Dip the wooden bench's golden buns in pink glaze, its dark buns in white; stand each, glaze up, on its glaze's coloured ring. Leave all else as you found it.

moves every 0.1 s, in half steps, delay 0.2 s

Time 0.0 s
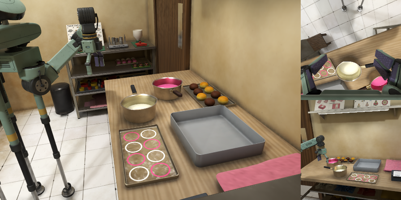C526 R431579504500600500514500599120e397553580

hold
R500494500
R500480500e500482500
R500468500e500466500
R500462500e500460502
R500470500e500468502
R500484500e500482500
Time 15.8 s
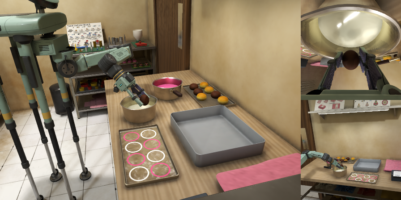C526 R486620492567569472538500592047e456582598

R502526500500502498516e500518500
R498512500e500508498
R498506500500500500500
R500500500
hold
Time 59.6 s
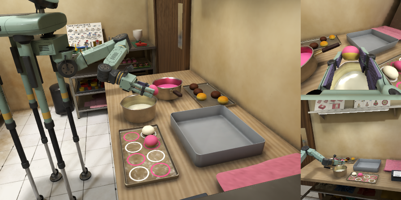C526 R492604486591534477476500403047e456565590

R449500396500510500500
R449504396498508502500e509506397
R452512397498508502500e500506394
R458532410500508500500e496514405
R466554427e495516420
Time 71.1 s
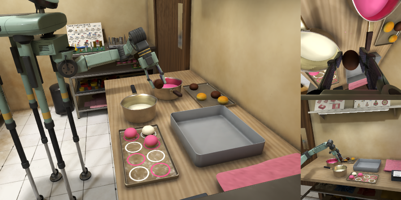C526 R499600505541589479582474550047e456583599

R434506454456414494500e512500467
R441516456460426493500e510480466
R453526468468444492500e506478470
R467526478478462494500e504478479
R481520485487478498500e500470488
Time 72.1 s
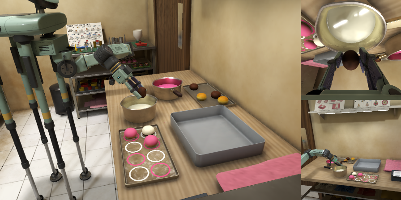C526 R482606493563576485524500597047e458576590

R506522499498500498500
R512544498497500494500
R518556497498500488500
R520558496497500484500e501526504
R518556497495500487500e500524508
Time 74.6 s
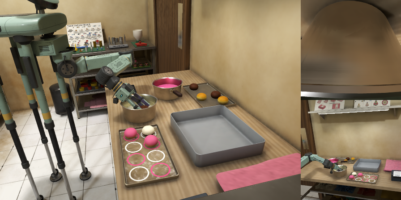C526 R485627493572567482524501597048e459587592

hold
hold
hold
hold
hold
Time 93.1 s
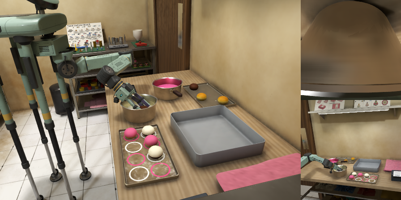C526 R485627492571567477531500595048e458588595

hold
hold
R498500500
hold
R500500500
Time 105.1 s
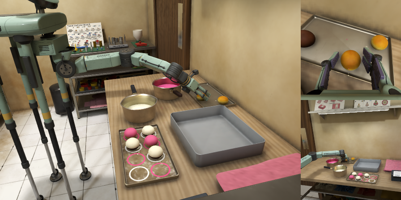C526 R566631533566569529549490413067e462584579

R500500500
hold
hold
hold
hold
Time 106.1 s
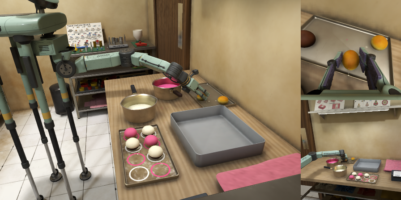C526 R566630533566569529549490413047e462584579

hold
hold
R500482500
R500458500
R496420501496500501500
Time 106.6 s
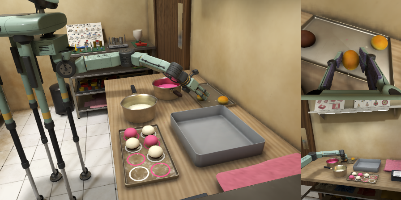C526 R566629533566569529549490413047e462584579

R493396503489498504500e493448505
R485390507481496510500e488442511
R477404508472494514500
R472436512465492521500
R466470515461488528500
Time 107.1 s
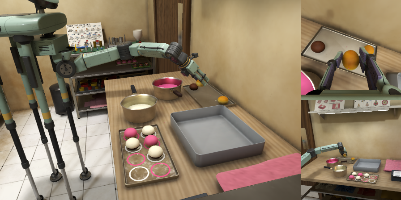C526 R563604534561577521552481417047e460572581

R464494515460480534500
R462502513462472538500
R461504511470468536500
R462502513476462533500
R462502515483456530500
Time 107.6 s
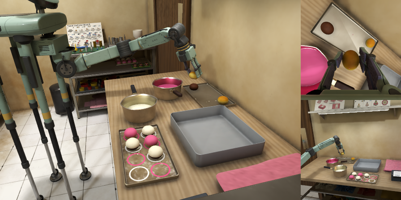C526 R553600538532595500574475438047e459571581

R462502515488452525500
R463502517490444520500e498494509
R463502519490438514500
R465500517491434506500
R464500515490428500500
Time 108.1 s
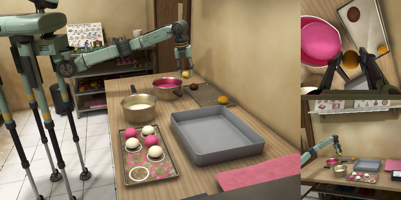C526 R543600542513599498598487484047e459570582

R467500517487424494500e484514566
R467500517484418489500e479516573
R467500517480414481500e474522578
R467498517477408476500e472526577
R467498519476406470500e469526571
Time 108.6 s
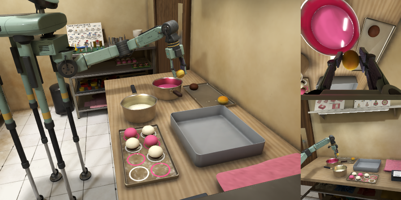C526 R533601547524597497581482556047e454575602

R469500516473406466500e467524563
R469502516470410463500
R469506516473420465500
R472514515476436470500
R476526513481448475500
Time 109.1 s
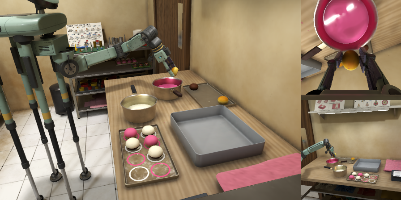C526 R525601551553584507507488599047e446583617

R483528509486464482500
R491522504492480489500e495514507
R496512503497492496500
R498502500
R500500500500500500500
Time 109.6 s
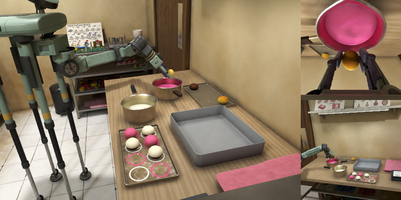C526 R521606553562577515477500597047e444589621

hold
hold
R504518501501500496500
R511538502504500489500
R517550505504500481500
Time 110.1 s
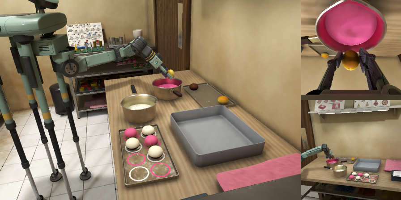C526 R521607553563576515477500597047e444590621

R520550506506500477500e487530515
R519550504506500478500e490526510
R515546503504500481500e490526510
R509532502
R502522502501500496516
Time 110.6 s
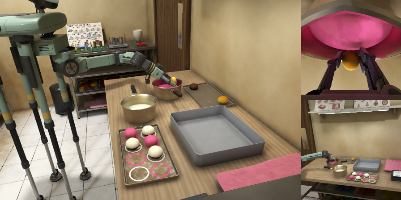C526 R526622555577561519476500597047e441598624

hold
hold
R500500500
hold
hold
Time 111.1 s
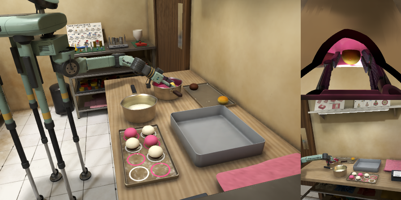C526 R526624555577560519476500597063e441599624

R498500498
R489500496
R481502496
R485502499
hold
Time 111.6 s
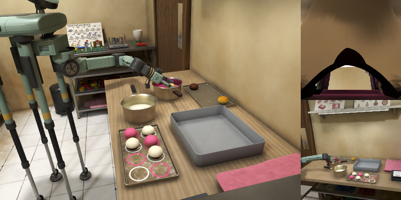C526 R524624554577560519477500597063e441600625

R500500500
R500500500500500500483
hold
hold
hold
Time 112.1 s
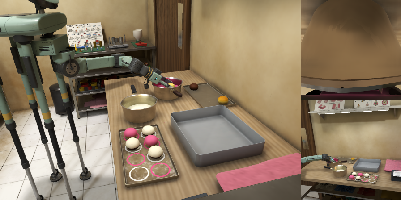C526 R523624554577560519476500597054e440600625

hold
hold
hold
hold
hold
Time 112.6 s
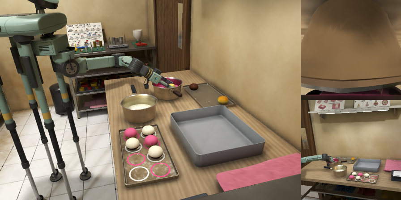C526 R523624554577560519476500597047e440600625

hold
hold
hold
hold
hold
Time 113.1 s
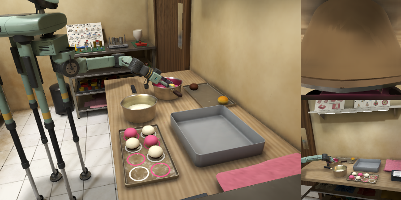C526 R523624554577560519476500597047e440600625

R500492500
R500482500
R500466498
R500452498e506472497
R500442500e506466497
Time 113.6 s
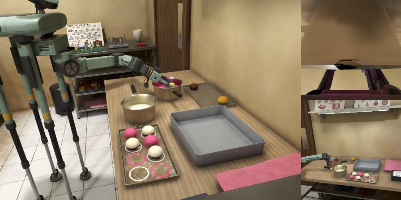C526 R523620554577560519477500597047e441598625

R500442500e504464499
R500452500500502502500e502472500
R500460500504504501500
R500476500511514504500
R500492500522524508500
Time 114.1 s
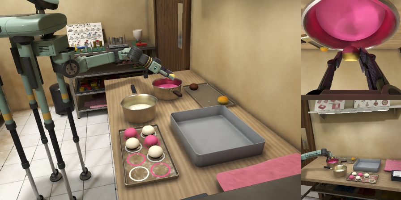C526 R523606554577561518480497598047e442590624

R502496500533538512500
R500498498543552514500e479462520
R500500500554564514500
R500500500562572515500
R500502500563572512500e473450517
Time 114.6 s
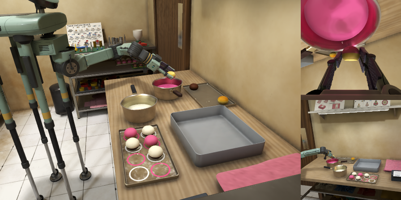C526 R523605554576564509519464591047e438581628

R498500498565570508500
R498498498564568502500
R500498500565568500500e477454507
R500500500567564497500
R500500500566558493500
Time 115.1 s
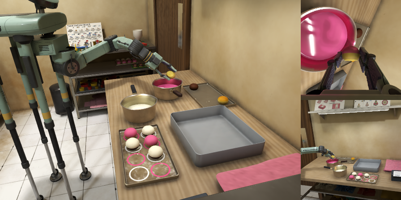C526 R523605554575566499565426518047e431569631

R500500498567554489500
R499500496567550487500e497482494
R497498476569546487500e516506489
R497498452568544485500e533504471
R492498418572542482500e552500451
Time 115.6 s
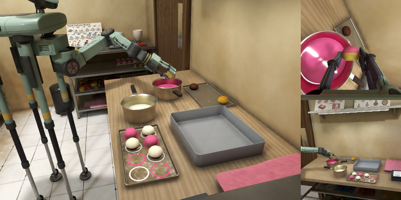C526 R523605552581558501550431448047e430562630

R486498387573544480500e571506423
R483498359571542478500e582512399
R482500345567538479500e580502379
R480498341555532481500e570498366
R480498341542528484500e559514373
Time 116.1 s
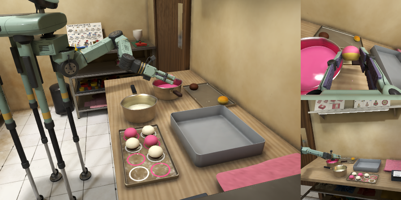C526 R520605520591541500511477403047e448563607

R479500339527528491500
R479500339513526495500
R479498339504524497500
R480500341500524500500
R480500341498526500500e504514393
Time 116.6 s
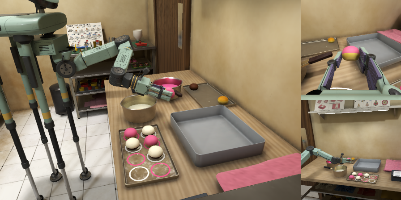C526 R514604476593534487486501401047e459566573

R480500341498524500500e496512393
R480498343498524500500e490516394
R480500341498526500500e484522395
R482504343498524500500e476528397
R480512343498524500500e468532396
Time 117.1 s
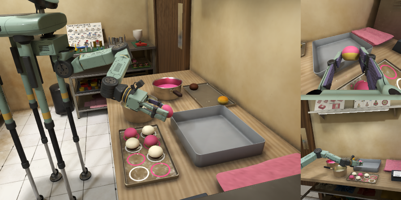C526 R508604433588534467464501407047e458571542

R482534363498522500500e466540407
R487554392496518501500e469548424
R493556424496514501500e476540448
R497544454498510500500e484528470
R501520484e496518491
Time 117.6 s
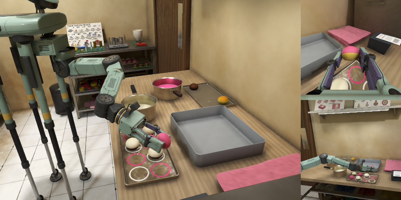C526 R504615398581534452448501414047e448582518

R502506498e502510500
Re503500504
hold
hold
hold
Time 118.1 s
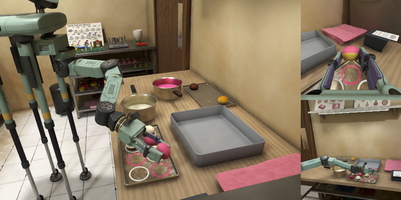C526 R504617397580534450447501415047e448584516

hold
R504514497
R505530495500502502500
R507540493500506502500
R509540494500506500500
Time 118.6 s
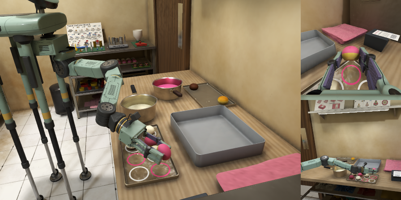C526 R504620396580534450447500415047e447586516

R511538494500506500500
R509536494
R504526497
R500518498
R500508500
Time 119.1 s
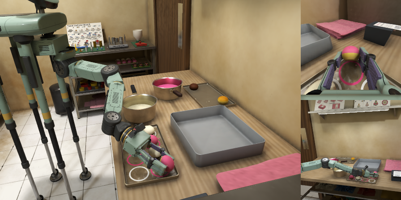C526 R506630394577535447443500418047e447591515

hold
hold
hold
R500500500500500500514
hold
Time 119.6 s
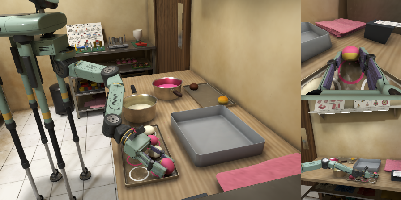C526 R506631394577535447443500418047e447592515

hold
hold
hold
hold
hold
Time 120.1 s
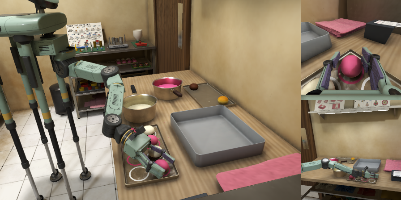C526 R506631394577535447443500418061e447592515

hold
R500472500
R500442502
R506412509e507446517
R514402520
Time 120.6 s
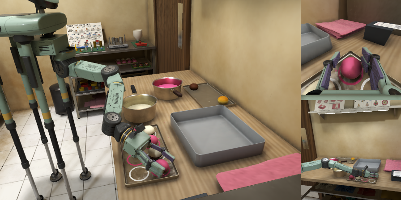C526 R506625395577534447443500418061e448589516

R526426540498498502500
R540466560499496504506
R554490577501496504500
R560498588500496502500e533486575
R566500599499492504500e530486580
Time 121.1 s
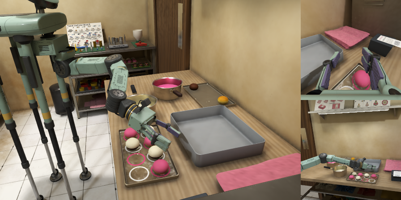C526 R515609407578536448445499416067e454579528

R566502601499492506500e526490581
R564502598499494506500e521492577
R564500598499492504500
R566500599499492504500
R566500597499492504500
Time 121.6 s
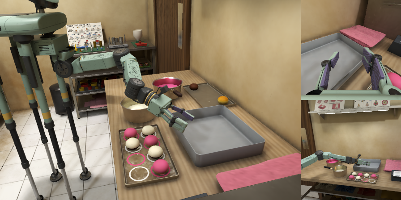C526 R532609434579539453451496413067e460576550

R564500598501492504500
R564500598501492506500e500490563
R566500599499492506500e499490557
R566500599499492504500e498494553
R563502596499492504500e497500549
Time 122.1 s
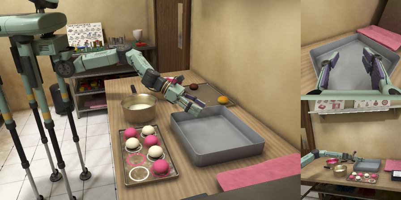C526 R550609461581542459458493410067e461575567

R561500596499492504500e497498545
R564502598499492504500e495496540
R564502602499492504500
R564500598499492504500
R564498598499492504500
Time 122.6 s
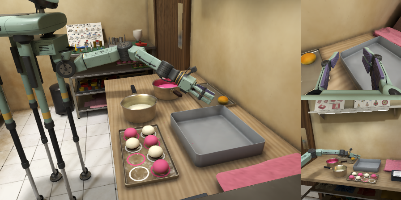C526 R569610490582545465465490407067e460574579

R561502596499494504500
R561506596499494504500
R555518583499494504500
R543528565
R529528547500496500500
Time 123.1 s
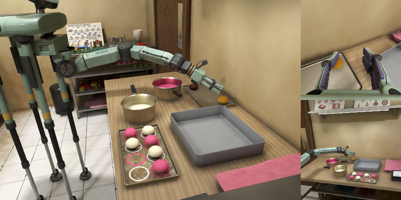C526 R584611513582548468471488405067e460578584

R520520531
R509510513
hold
hold
hold
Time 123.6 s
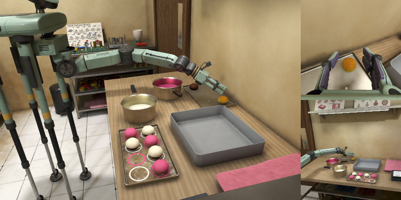C526 R589616520582548470472487405067e460582585

hold
R502516500e501500496
R506532499
R509542496
R511544496500500502500
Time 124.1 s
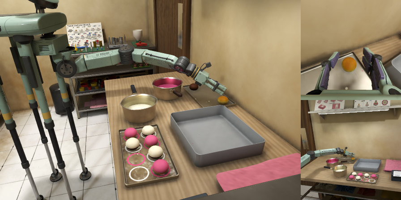C526 R590620520582548470472488405067e461583584

R509542496
R508540498
R504532499
R502520500
hold
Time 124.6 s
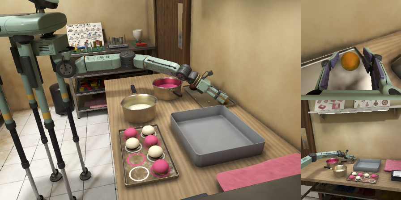C526 R591630519582549470472488405067e462589579

hold
hold
R500500500500500500479
hold
hold
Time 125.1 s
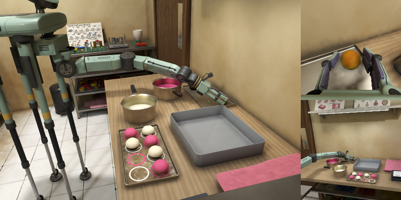C526 R592631519582549470472488405065e462590579

hold
hold
hold
hold
hold
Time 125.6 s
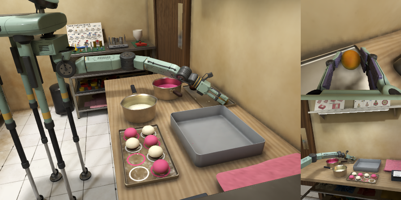C526 R591631519582549470472488405049e462590579

hold
hold
hold
hold
hold
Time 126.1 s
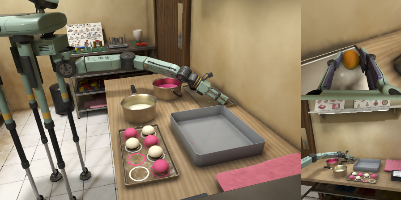C526 R591631519582549470472487405047e462590579

hold
hold
hold
R500484500
R500460502
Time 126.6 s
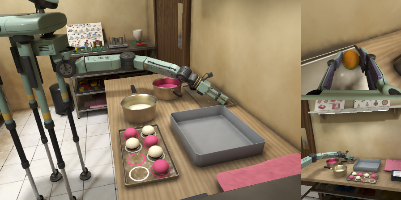C526 R591631519582549470472487405047e462590579

R494420503494498503500
R485394507485496507500e491444526
R468384514472494515500e486438543
R453396519462492524500e482450556
R442432525452486534500e474470568
